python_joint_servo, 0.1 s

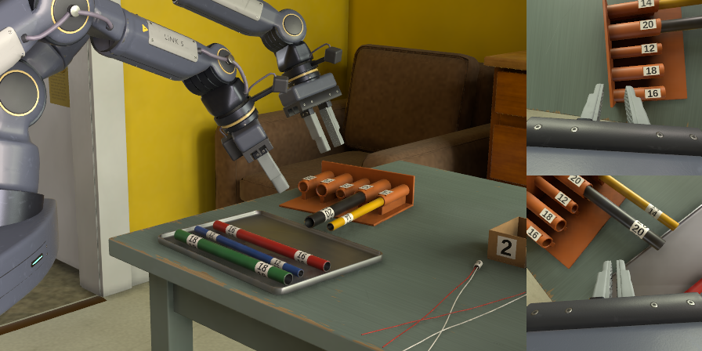R joints -62 82 -7 47 -30 46 57, 469 360 850, 48 20 -85, 33 -94 -4, 6. L joints 53 37 18 68 -4 49 -78, 523 565 875, 43 -12 -90, -53 -84 -14, 28. Torso joints 455. Camera 737 -1011 1236, -20 94 -26, 98 21 0
right.servo_j([-1.075, 1.423, -0.123, 0.821, -0.521, 0.810, 0.996])
right.gripper.move(0.006)
left.servo_j([0.932, 0.638, 0.320, 1.195, -0.078, 0.857, -1.357])
left.gripper.move(0.028)
torso.move(0.455)

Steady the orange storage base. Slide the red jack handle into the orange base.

right.servo_j([-1.116, 1.416, -0.210, 0.844, -0.495, 0.926, 1.208])
right.gripper.move(0.027)
left.servo_j([0.978, 0.675, 0.334, 1.128, -0.002, 0.922, -1.318])
